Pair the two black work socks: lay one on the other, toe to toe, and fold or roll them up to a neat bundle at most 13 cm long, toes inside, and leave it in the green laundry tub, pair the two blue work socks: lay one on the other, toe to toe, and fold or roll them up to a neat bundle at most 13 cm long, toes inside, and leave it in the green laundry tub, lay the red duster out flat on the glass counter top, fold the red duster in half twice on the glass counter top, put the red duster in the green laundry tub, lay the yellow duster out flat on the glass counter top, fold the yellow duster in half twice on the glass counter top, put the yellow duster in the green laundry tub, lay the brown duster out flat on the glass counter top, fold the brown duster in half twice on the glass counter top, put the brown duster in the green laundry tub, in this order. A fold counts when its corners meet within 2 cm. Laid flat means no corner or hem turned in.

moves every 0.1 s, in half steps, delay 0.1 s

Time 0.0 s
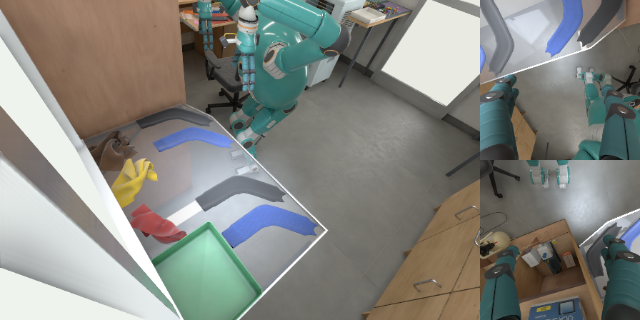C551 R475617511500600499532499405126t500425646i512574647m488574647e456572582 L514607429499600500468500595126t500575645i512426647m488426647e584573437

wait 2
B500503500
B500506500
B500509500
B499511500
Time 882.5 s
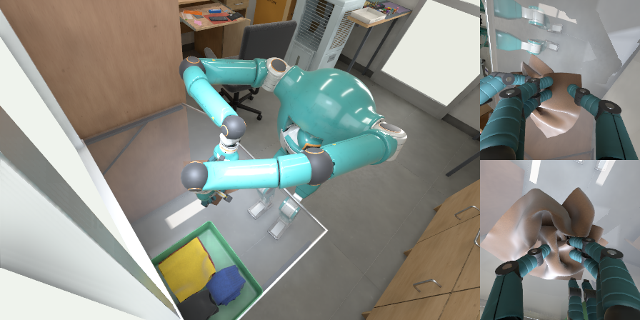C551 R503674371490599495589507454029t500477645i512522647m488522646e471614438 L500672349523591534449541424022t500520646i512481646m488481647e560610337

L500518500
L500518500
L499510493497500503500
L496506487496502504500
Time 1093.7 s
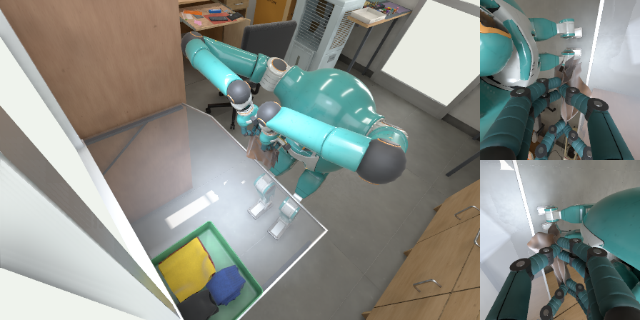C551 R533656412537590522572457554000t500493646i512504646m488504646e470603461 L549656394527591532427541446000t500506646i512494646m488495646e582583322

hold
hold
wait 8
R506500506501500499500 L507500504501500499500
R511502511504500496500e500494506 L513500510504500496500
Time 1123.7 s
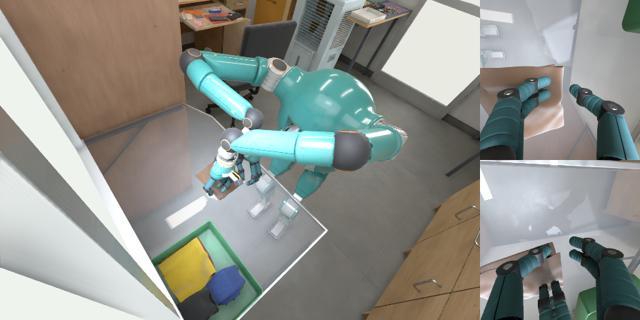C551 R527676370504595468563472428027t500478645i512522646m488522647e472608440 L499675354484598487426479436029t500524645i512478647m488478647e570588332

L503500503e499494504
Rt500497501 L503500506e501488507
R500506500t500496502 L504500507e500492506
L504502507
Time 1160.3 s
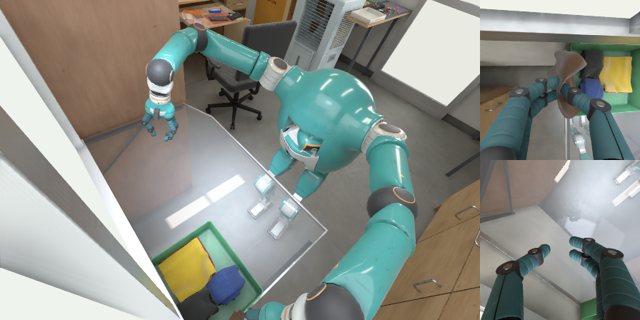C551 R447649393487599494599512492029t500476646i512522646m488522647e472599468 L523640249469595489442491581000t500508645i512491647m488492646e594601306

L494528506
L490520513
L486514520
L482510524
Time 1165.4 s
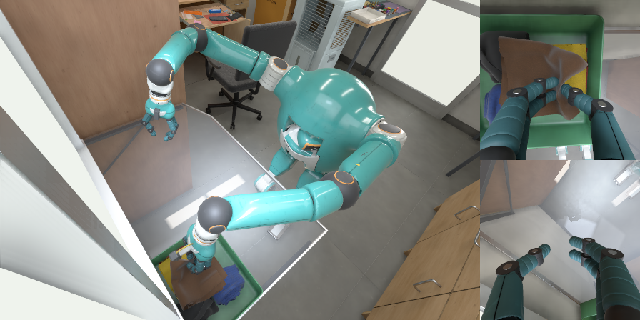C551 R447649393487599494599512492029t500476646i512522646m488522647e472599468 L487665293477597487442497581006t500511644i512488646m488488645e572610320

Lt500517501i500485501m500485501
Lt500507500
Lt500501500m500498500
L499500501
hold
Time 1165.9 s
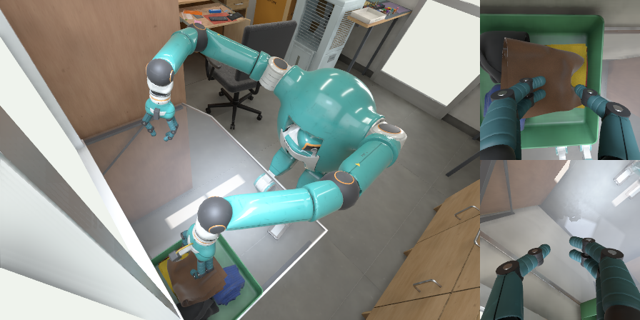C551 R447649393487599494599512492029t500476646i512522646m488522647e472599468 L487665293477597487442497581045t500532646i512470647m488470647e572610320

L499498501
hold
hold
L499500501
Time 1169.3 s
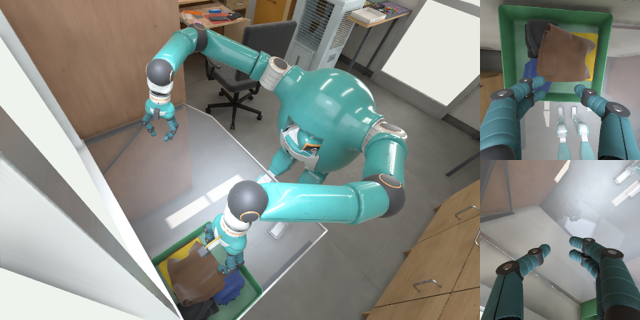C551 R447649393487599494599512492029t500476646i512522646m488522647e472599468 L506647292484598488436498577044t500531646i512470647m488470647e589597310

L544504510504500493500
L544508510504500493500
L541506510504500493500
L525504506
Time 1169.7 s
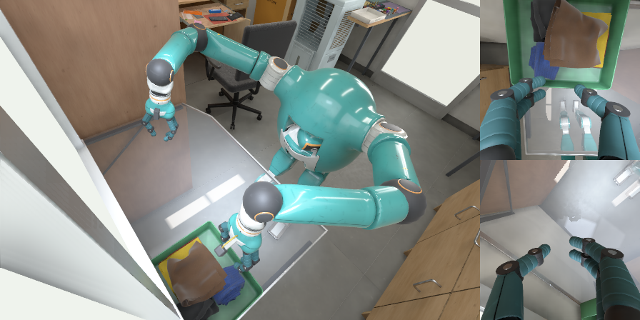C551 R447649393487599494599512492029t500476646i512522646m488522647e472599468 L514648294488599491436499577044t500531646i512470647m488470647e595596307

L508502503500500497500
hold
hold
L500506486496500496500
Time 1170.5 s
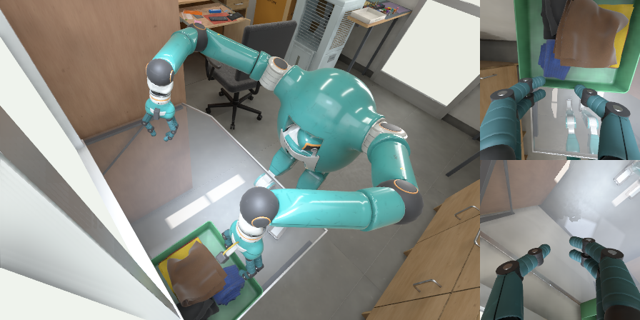C551 R447649393487599494599513492029t500476646i512522646m488522647e472599468 L516651289495599485435508576044t500531646i512470647m488470647e594597307

L497520475489500489500
L496518479491498492500
L497518483493498493500
L497518486496500493500
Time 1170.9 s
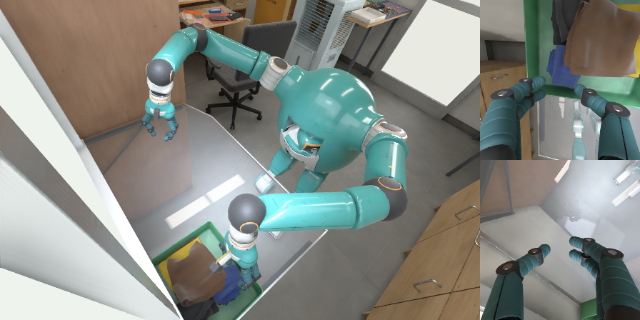C551 R447649393487599494599513492029t500476646i512522646m488522647e472599468 L516655284503598478436518575044t500531646i512470647m488470647e588599310

L497518489496500493500
L496518490494500494500
L496518490494500494500
L496516490496500496500
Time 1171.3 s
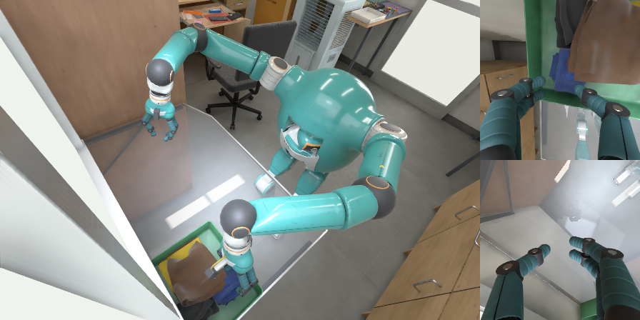C551 R447649393487599494599513492029t500476646i512522646m488522647e472599468 L515659281508597475437524574044t500531646i512470647m488470647e585601312

L497516489497500494500
hold
L499504499
hold
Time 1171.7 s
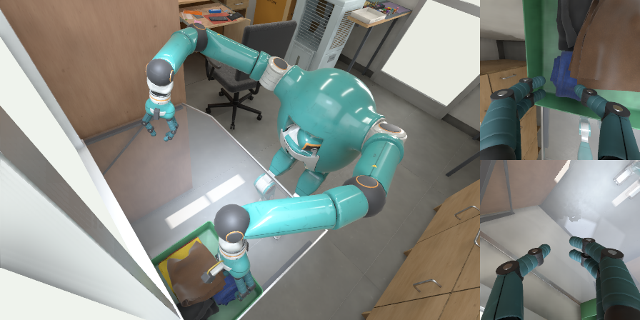C551 R447649393487599494599513492029t500476646i512522646m488522647e472599468 L515662280511596473438527573044t500531646i512470647m488470647e581604313

hold
L500504500
L500508500
L500510500
L500508500
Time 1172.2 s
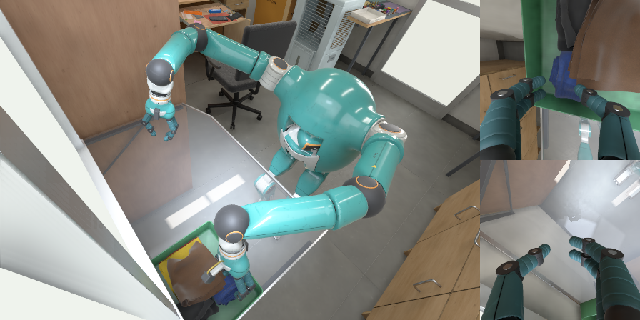C551 R447649393487599494599512492029t500476646i512522646m488522647e472599468 L515663280511596473438527573044t500531646i512470647m488470647e581604313

L499508501
L499510501
L500510500
L500508500
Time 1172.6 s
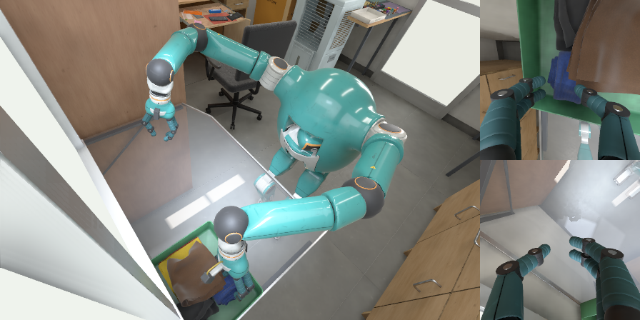C551 R447649393487599494599512492029t500476646i512522646m488522647e472599468 L515665280511596473438527573044t500531646i512470647m488470647e581605313

L500508500
L500508500
L500504497
L500502494
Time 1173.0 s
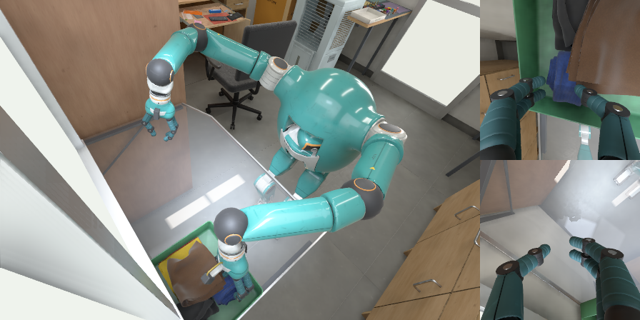C551 R447649393487599494599512492029t500476646i512522646m488522647e472599468 L515666280511596473438527573044t500531646i512470647m488470647e581606313

L501500493
L501500493
L503498492
L503500494
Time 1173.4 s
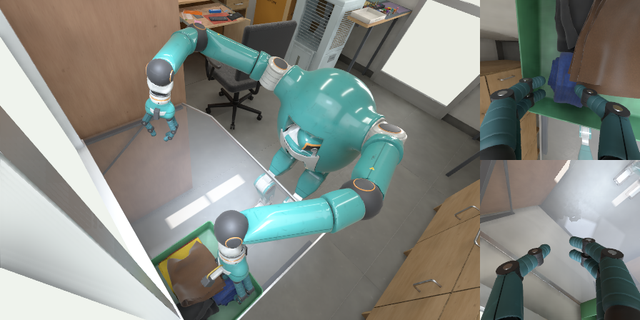C551 R447649393487599494599512492029t500476646i512522646m488522647e472599468 L515666278511596473438527573044t500531646i512470647m488470647e581606313

L503500494
L501500493
hold
hold
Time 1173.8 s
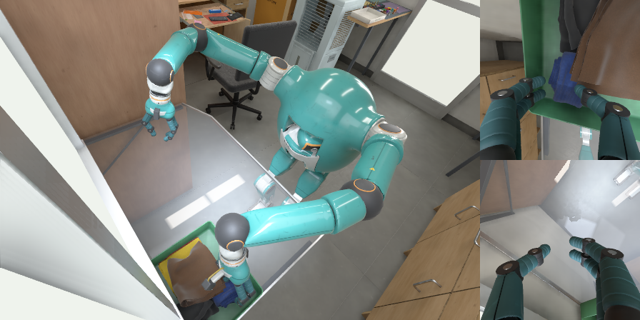C551 R447649393487599494599512492029t500476646i512522646m488522647e472599468 L516666277511596473438527573045t500531646i512470647m488470647e581607313

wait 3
L500498500
L500496500
L500496497
L501498496
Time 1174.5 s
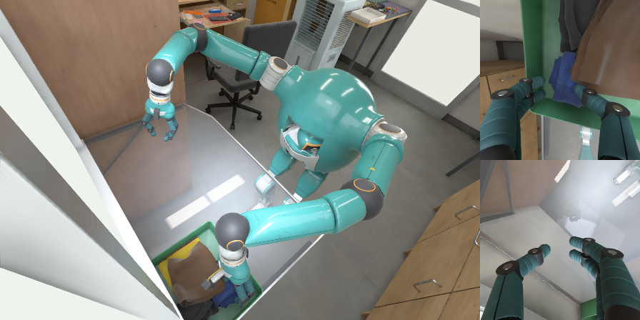C551 R447649393487599494599512492029t500476646i512522646m488522647e472599468 L516666277511596473438527573045t500531646i512470647m488470647e581606313

L501500496
L503500494
L500500494
L500500494
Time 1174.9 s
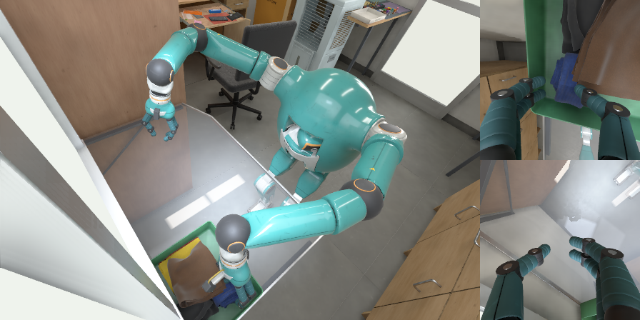C551 R447649393487599494599513492029t500476646i512522646m488522647e472599468 L516666275511596473438527573045t500531646i512470647m488470647e581606313

L501502496
L501500496
L501500496
hold
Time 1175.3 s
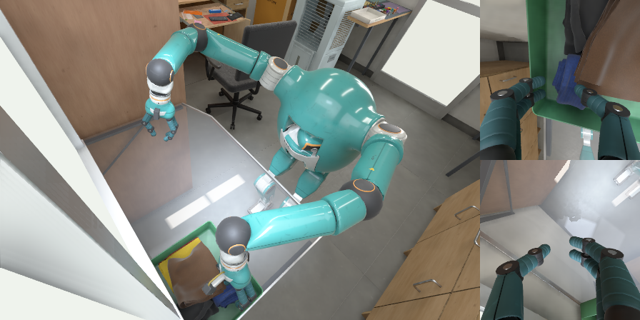C551 R447649393487599494599512492029t500476646i512522646m488522647e472599468 L516666275511596473438527573045t500531646i512470647m488470647e581607313

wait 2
L499500499
L497500497
L496500496
L496500496
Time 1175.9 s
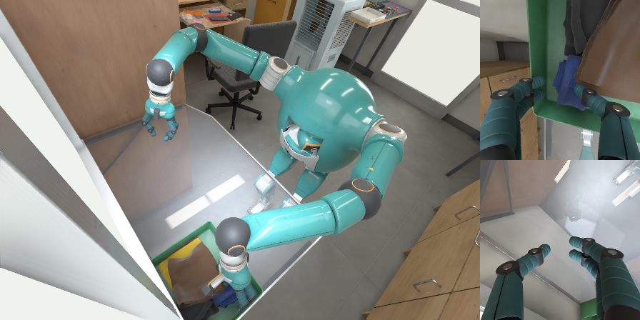C551 R447649393487599494599512492029t500476646i512522646m488522647e472599468 L516666274511596473438527573045t500531646i512470647m488470647e581607313

L497500497
L496500496
L496500496
L496500499
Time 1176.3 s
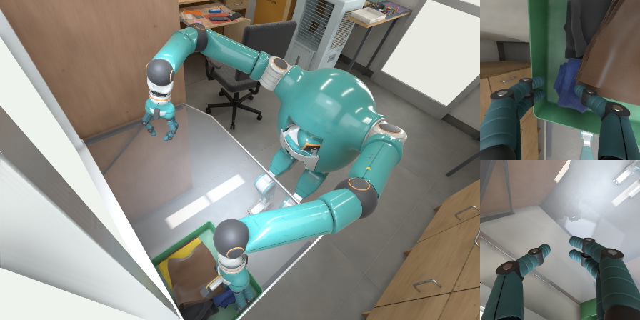C551 R447649393487599494599513492029t500476646i512522646m488522647e472599468 L515666273511596473438527573044t500531646i512470647m488470647e579608314

L499500499
L499500499
hold
hold
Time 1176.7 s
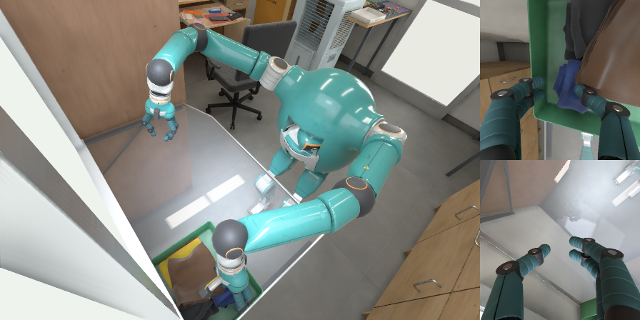C551 R447649393487599494599513492029t500476646i512522646m488522647e472599468 L514666273511596473438527573044t500531646i512470647m488470647e578608315

L500496500
L500490500
L500488500
L500486500
L503480506501500504500
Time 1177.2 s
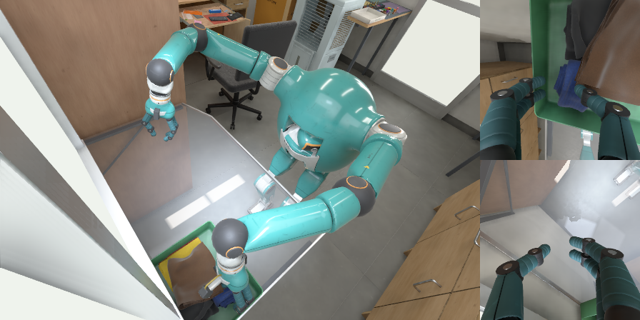C551 R447649393487599494599512492029t500476646i512522646m488522647e472599468 L514664273511596473438527573045t500531646i512470647m488470647e578607315

L503474511503500508500
L504472516503500508500
L504474518506500508500
L504474521510502510500
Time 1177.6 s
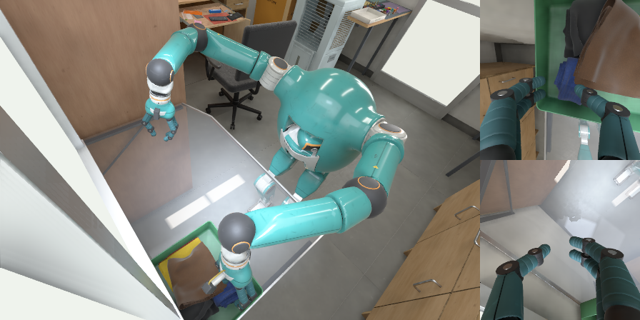C551 R447649393487599494599512492029t500476646i512522646m488522647e472599468 L515658276506597475437523574044t500531646i512470647m488470647e584602312

L506478523513502513500
L507480524513502513500
L509482525513500513500
L507484527516500513500
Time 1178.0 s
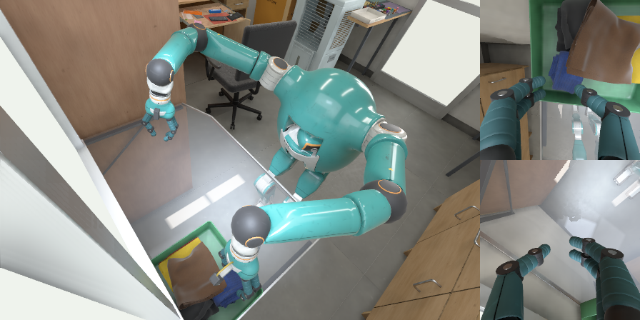C551 R447649393487599494599512492029t500476646i512522646m488522647e472599468 L516654280498598482436512576044t500531646i512470647m488470647e590600308

L506486525514500511500
L503490514509502508500
hold
hold
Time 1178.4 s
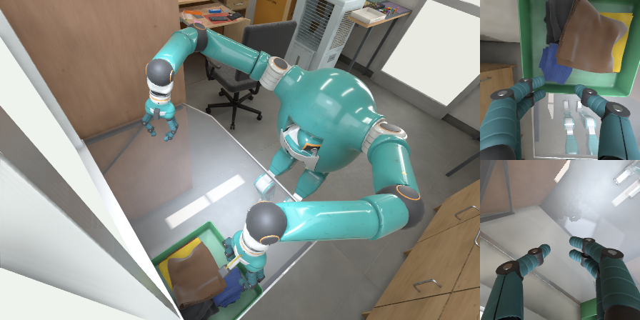C551 R447649393487599494599512492029t500476646i512522646m488522647e472599468 L517651285489599491436500577045t500531646i512470647m488470647e596599305

hold
L507492513501486499500
L514484525504474499500
L517478531506470500500
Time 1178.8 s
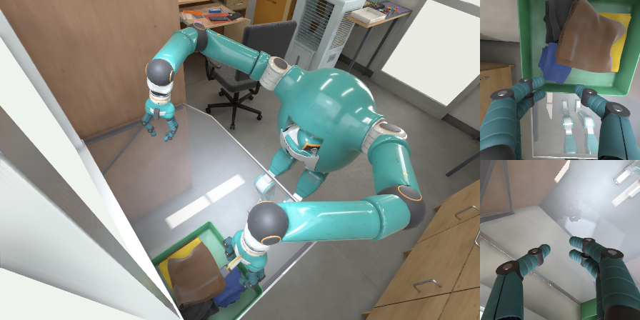C551 R447649393487599494599512492029t500476646i512522646m488522647e472599468 L517651286489599491433499574045t500531646i512470647m488470647e597599305

L517478531506468500500
L514478531504468499500e513476504
L514482531504470499500
L514486531504470499500
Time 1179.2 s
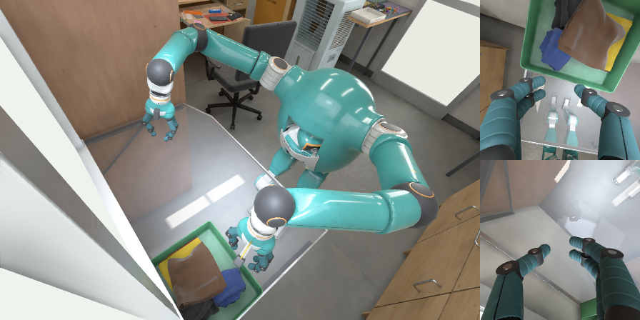C551 R447649393487599494599512492029t500476646i512522646m488522647e472599468 L521646293491599492418497557045t500531646i512470647m488470647e600595305

L513488530506470497500
L511492528506470497500
L511494528506468497500
L511494528503468497500
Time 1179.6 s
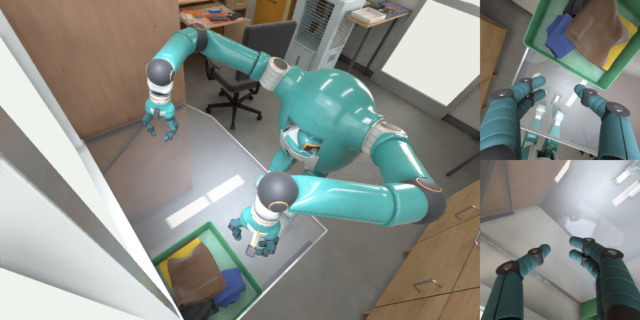C551 R447649393487599494599512492029t500476646i512522646m488522647e472599468 L523643299494600494407496537045t500531646i512470647m488470647e601592306

L511494528503470497500
L510494530506470497500
L511494528506470497500
L510494527506470497500
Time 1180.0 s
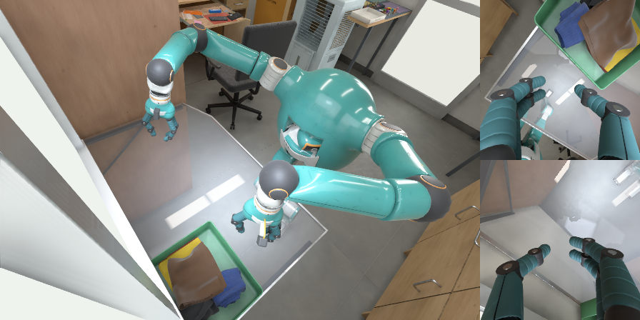C551 R447649393487599494599512492029t500476646i512522646m488522647e472599468 L526642306497600496401497514045t500531646i512470647m488470647e602590306

L510494527503470497500
L510494530503468497500
L511494528504470496500
L507498516503482497500
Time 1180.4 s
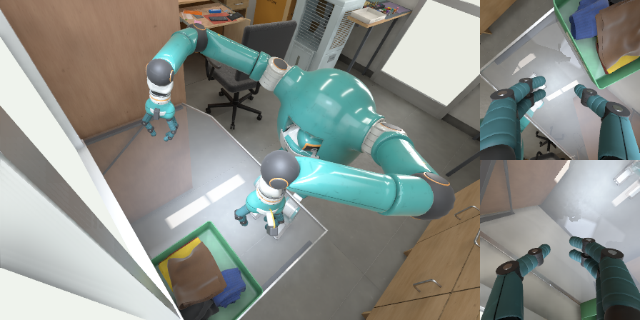C551 R447649393487599494599512492029t500476646i512522646m488522647e472599468 L528641312499600499400499491045t500531646i512470647m488470647e603588306

hold
hold
L500500500
hold
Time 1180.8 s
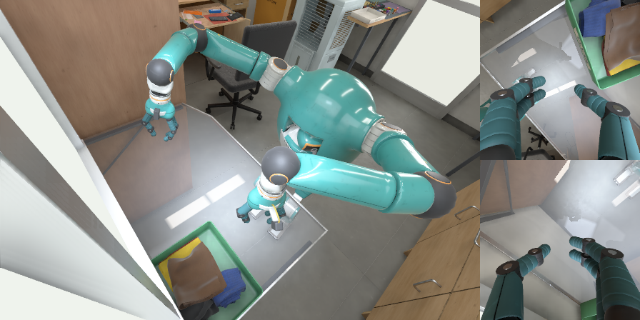C551 R447649393487599494599512492029t500476646i512522646m488522647e472599468 L529641314500600500402500483045t500531646i512470647m488470647e603588307

hold
hold
hold
hold
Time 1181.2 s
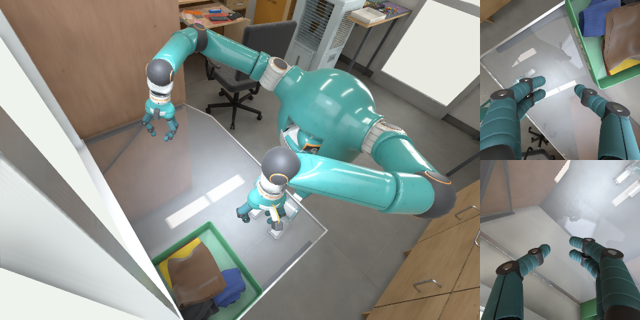C551 R447649393487599494599512492029t500476646i512522646m488522647e472599468 L529641314500600500401500483045t500531646i512470647m488470647e603588307

hold
hold
hold
hold
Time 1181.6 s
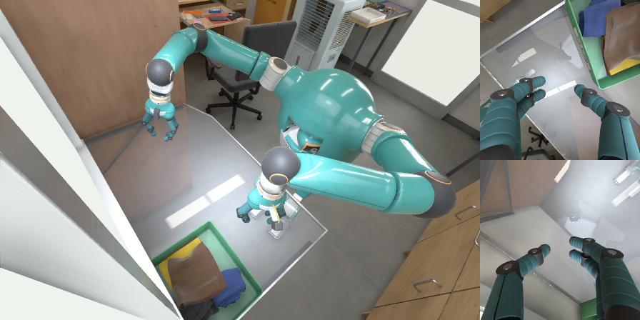C551 R447649393487599494599512492029t500476646i512522646m488522647e472599468 L529641314500600500401500483045t500531646i512470647m488470647e603588307

done
